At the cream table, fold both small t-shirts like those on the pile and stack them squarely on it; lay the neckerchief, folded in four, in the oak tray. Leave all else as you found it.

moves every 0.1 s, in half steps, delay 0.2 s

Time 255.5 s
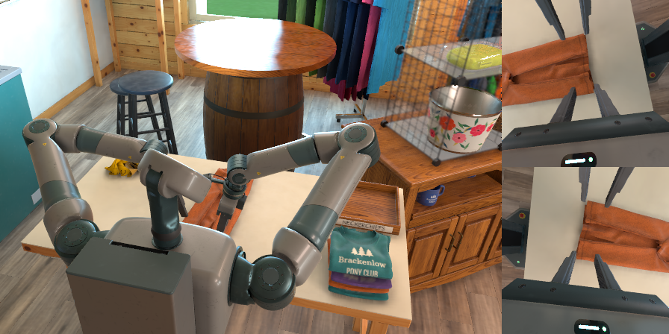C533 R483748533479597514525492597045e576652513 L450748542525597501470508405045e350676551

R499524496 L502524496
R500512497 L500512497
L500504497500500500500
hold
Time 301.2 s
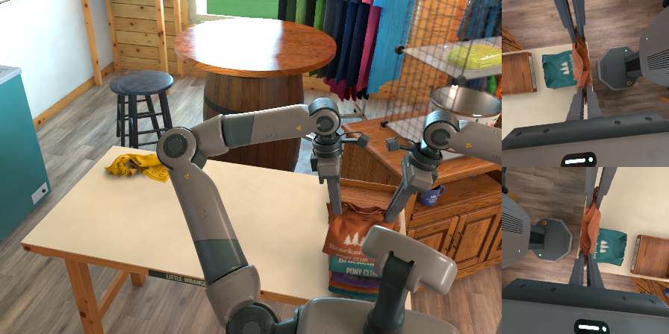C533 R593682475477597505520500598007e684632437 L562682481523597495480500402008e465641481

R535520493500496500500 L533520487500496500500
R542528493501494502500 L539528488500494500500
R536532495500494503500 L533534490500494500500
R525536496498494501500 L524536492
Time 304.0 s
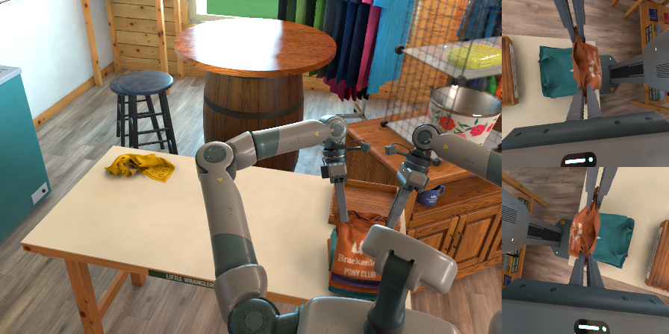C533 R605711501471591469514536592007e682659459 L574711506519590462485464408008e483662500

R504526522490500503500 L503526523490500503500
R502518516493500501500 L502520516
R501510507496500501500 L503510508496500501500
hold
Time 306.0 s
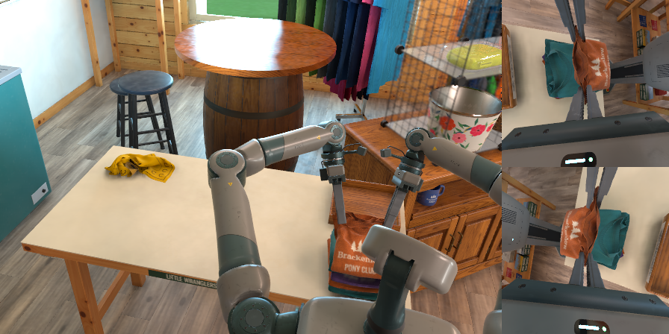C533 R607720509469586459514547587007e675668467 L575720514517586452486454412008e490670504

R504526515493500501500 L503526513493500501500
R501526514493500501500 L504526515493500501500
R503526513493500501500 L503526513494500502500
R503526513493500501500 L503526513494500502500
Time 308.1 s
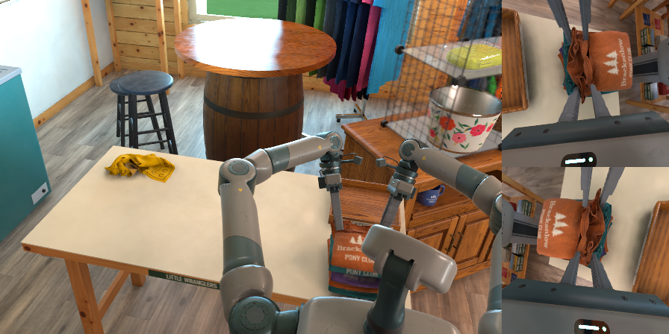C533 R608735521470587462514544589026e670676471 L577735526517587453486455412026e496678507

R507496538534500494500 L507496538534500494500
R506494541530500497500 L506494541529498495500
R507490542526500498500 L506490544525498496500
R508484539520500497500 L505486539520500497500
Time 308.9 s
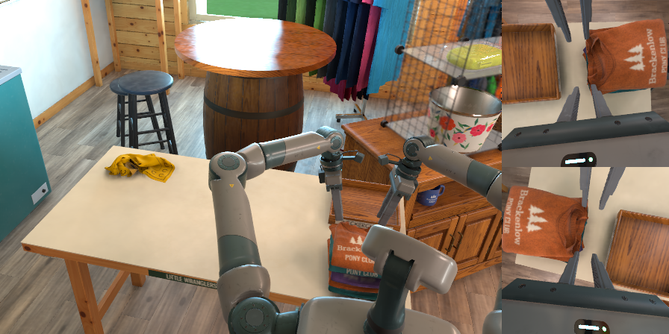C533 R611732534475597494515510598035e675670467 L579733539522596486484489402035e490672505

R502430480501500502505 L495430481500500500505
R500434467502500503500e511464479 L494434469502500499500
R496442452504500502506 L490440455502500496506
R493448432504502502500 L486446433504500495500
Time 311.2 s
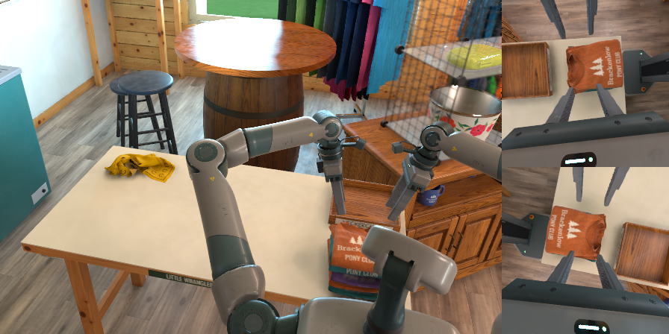C533 R609709515472596500516505599055e686656454 L574709520527596490485494401055e478658496

B503514500
B504520500
B504526500
B505531500
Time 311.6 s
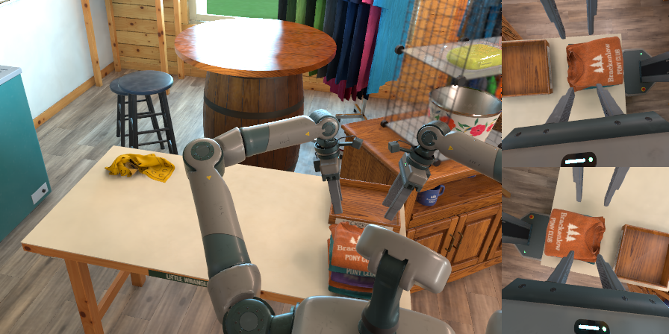C533 R606709516472596500516505599055e684656455 L571709521526596491485495401055e475658498

B506537500
B506542500
B507547500
B508551500
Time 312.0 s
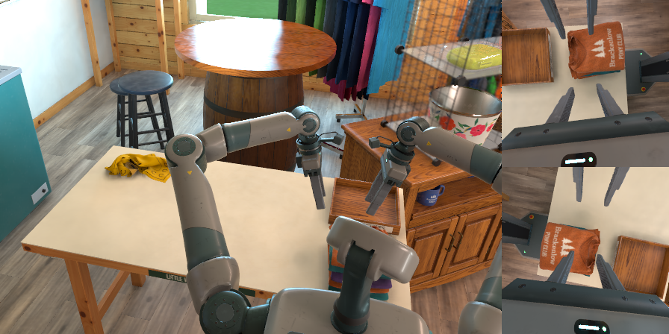C533 R593709521472596500516505599055e672656460 L558709527526596490485494401055e463658502

B509555500
B510559500
B510563500
B510566500
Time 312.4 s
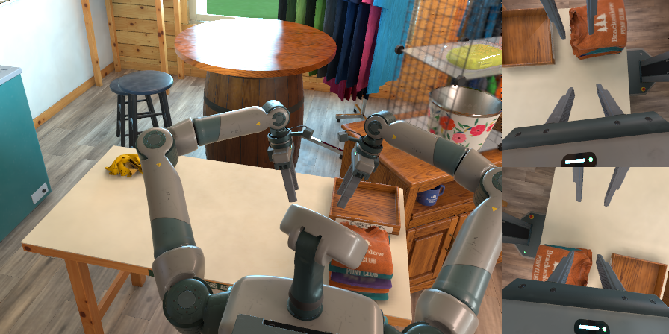C533 R572709530472596500516505599055e652656468 L537709535526596490485494401055e443658510

B511569501
R498498497 L499498498 B512571501
B512573500
B512574500
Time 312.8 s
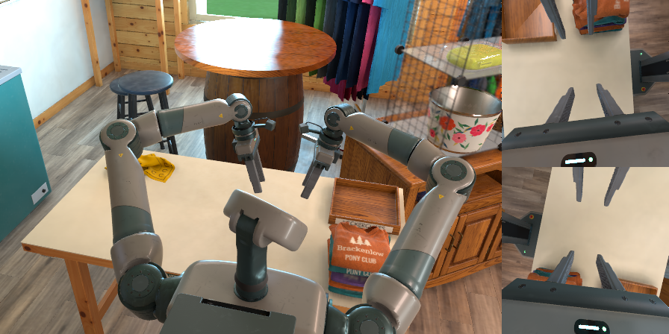C533 R545709540472596500516505599055e626656478 L510709545526596491485494401055e417658520

B512575500
B512575500
B512576500
B512575500
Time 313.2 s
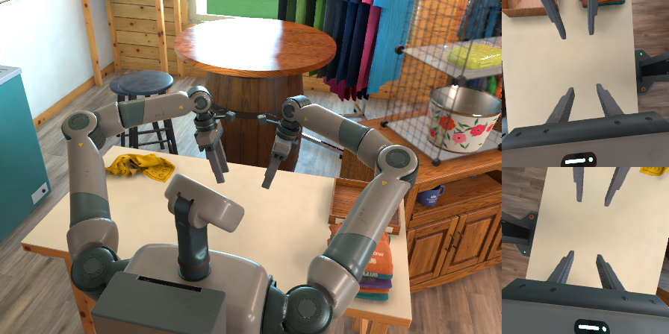C533 R515710552472596500516505599055e597656490 L481709557527596490485494401055e388658532

B512574500
B511573500
B511571500
B511568500
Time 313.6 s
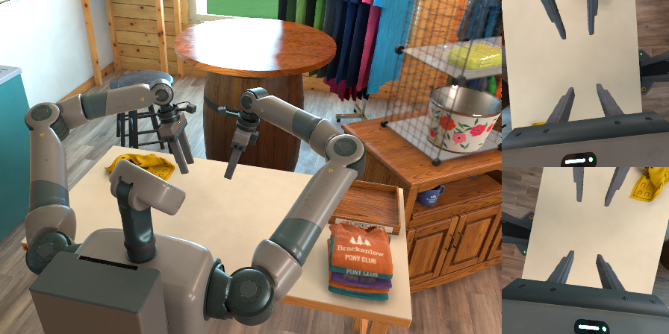C533 R486710564472596500516505599055e567656502 L451709569527596490485494401055e358658544

B511565501
B510563501
B509559500
B509555500
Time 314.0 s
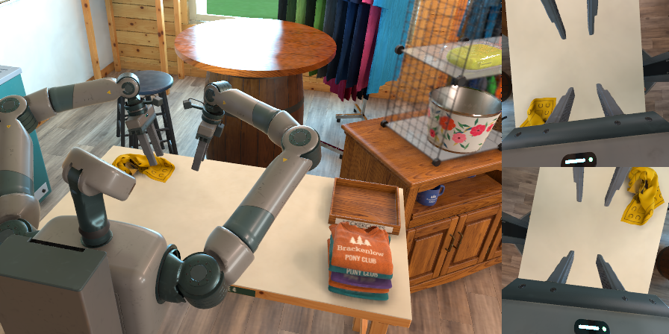C533 R459710575472596500516505599055e539656513 L424709580527596490485494401055e331658555

B508551500
B507546500
B506541500
B506536500
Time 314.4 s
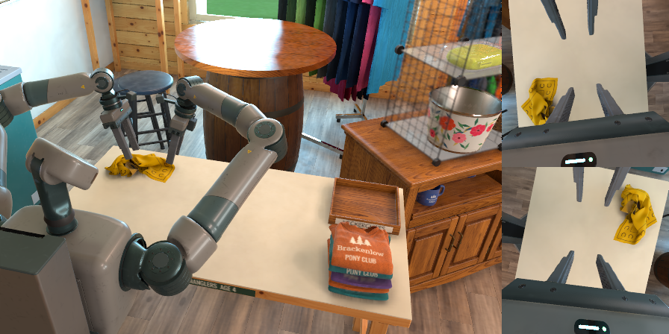C533 R437710583472596499516505599055e517655521 L402710588527596490485494401055e309658564

B505531500
B504525500
B503519500
B502513500
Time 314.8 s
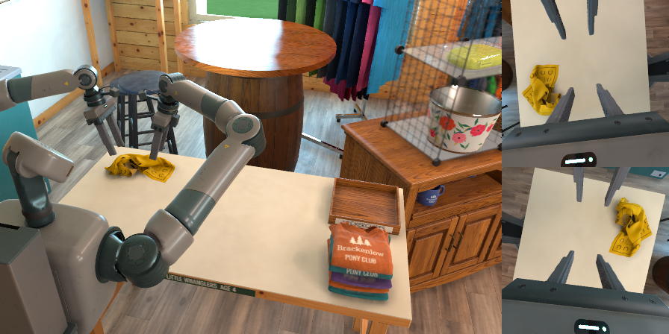C533 R423710588472596499516505599055e502656527 L389710594527596490485494401055e294658569

B501507500
hold
hold
hold
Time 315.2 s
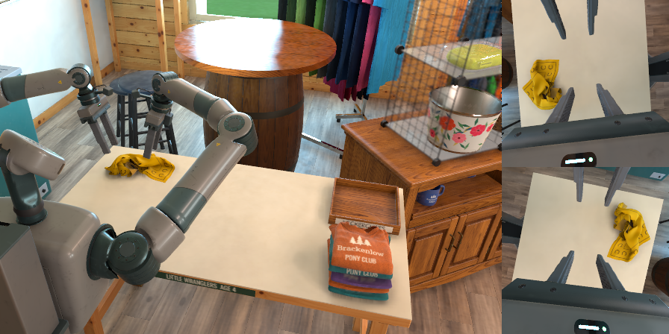C533 R419710590472596499516505599055e497656529 L384709596527596490485494401055e288658572

hold
hold
R500512513500502497497 L492498493501500494500
R502526529501506494493 L483496488500502487500
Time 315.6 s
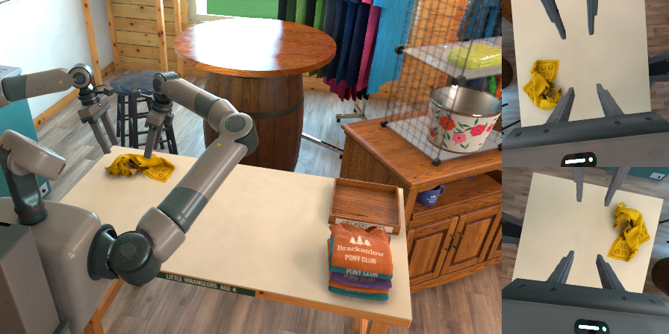C533 R419710590472596500516505599055e497656529 L385709595527596490485494401055e288658572

R502548552501510489500 L470496480500504480500
R500562566502512486496 L460496475499506476500
R501570570501512484500 L458494472498506471500
R503570569502514483496 L462492471498506468500
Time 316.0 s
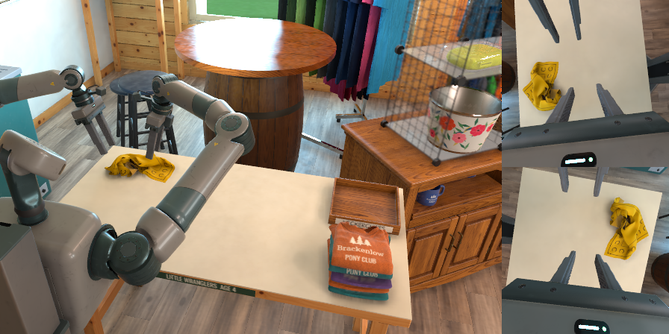C533 R420715596476597501520504598044e494657532 L381709593534594490483496402055e282660570

R505568562501514482500 L468494472498506468500
R507568555502514483497 L475494471498506468500
R508566549501510484500 L481494472497504470500
R509564544500504487497 L486494473495502468500
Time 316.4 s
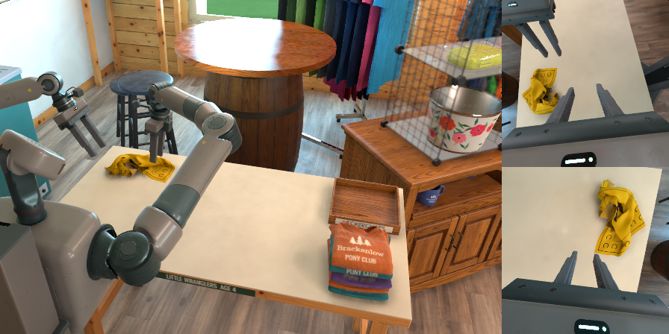C533 R420728608486599502528502596037e485661540 L375708589550586488479499402055e266669565

R508560539500502490500e456534531 L490494475493500468500
R507560535500500490497e458532527 L492494473493500468500
R506558531500500490500 L492494473493500468500
R508556527498500491500 L493494475491500469500
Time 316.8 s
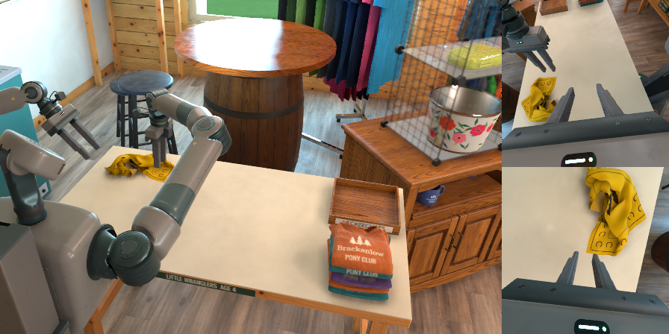C533 R421739616493600501531501595031e477667546 L372708585566574485478500402055e255678560

R508546519499500493500 L494494479492500473500
R505534514501500494500 L496496485494500479500
R504520505 L500496490
R503506500500500497500
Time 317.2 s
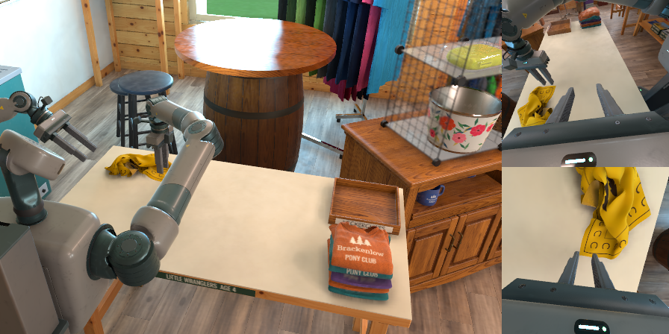C533 R422749621499600500531500595031e471672550 L371707581578561483478500402055e246686554

hold
R500498497
hold
hold
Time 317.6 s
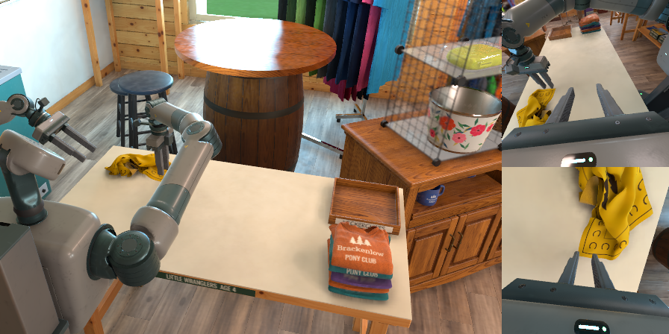C533 R422750622500600500531500595031e469673551 L370707580580558482478500402055e244688553

hold
L505498496
hold
R503498498
L502500496
hold
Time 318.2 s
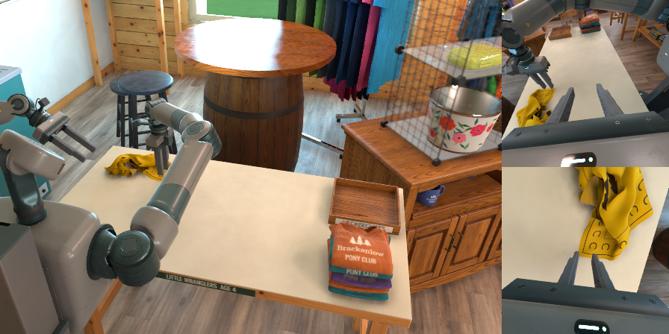C533 R422751622500600500531500595031e469674551 L371707580580558482478500402055e245688553

hold
hold
R500502497
R500508497
R502516499
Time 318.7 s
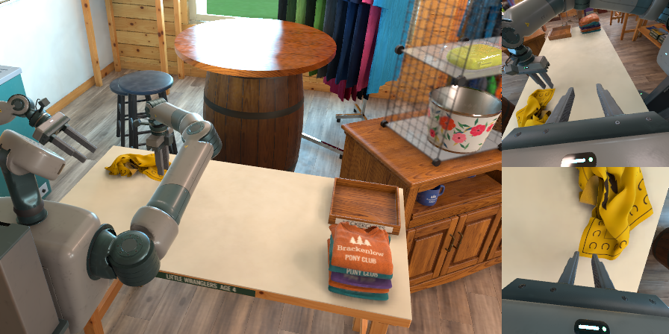C533 R422751622500600500531500595031e469674551 L371707580580558482478500402055e245688553

R500520500
R500524500
R500524500
R500522500
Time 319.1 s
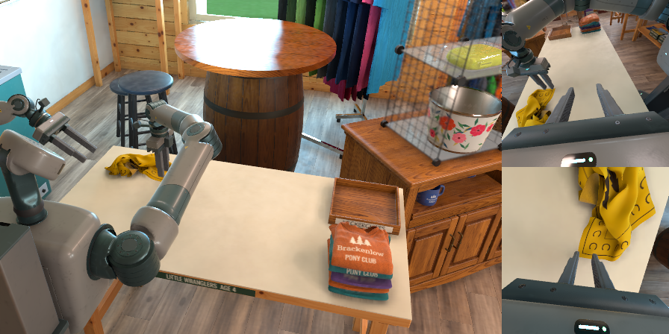C533 R422753622500600500531500595031e469675551 L371707580580558482478500402055e245688553

R500516500501500502500
hold
hold
hold
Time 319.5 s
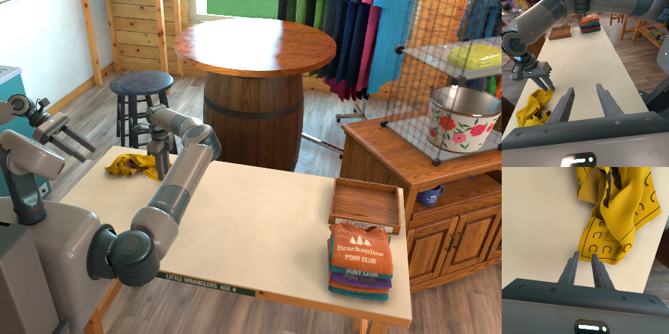C533 R422757622500600500531500595031e469677552 L371707580580558482478500402055e245688553

hold
R502502496
R502504496
R503506498
R502506499500500500496
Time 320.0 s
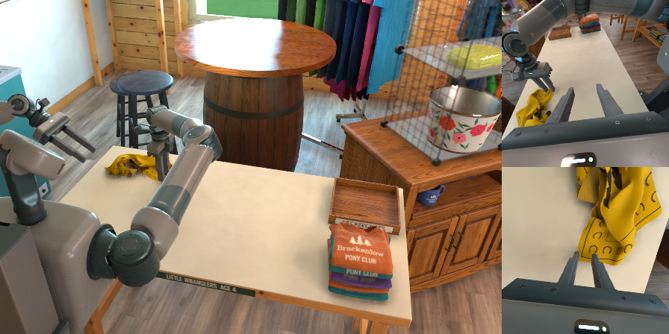C533 R422758622500600500531500595031e469678552 L371707580580558482478500402055e245688553

R502506499
R500506497
R500508497
R500506497500500500494
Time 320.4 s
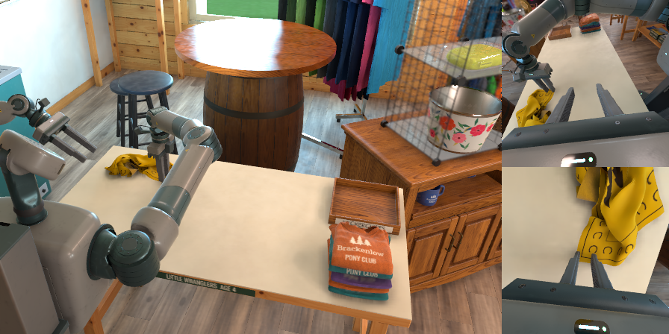C533 R422759623500600500531500595027e469678552 L371707580580558482478500402055e245688553

hold
R500506497500500500497
R500504497
R500504497500500500495
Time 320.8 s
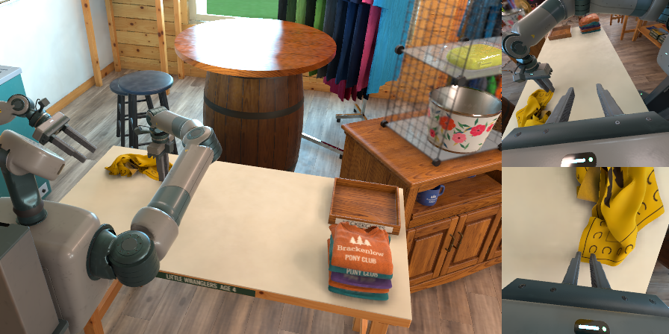C533 R422759622500600500531500595019e469679552 L371707580580558482478500402055e245688553

hold
R502504499500500500495
hold
R502504499500500500497
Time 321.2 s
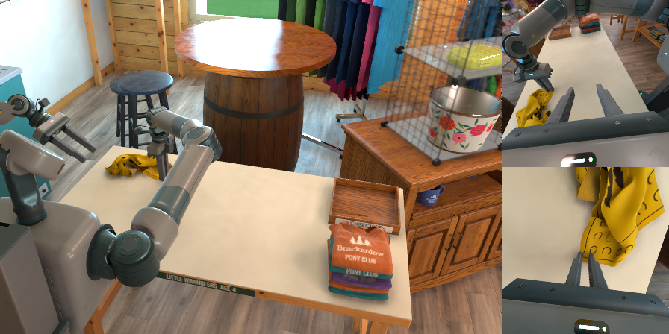C533 R422759622500600500531500595010e469679552 L371707580580558482478500402055e245688553

hold
R500506497500500500495
hold
R500504497
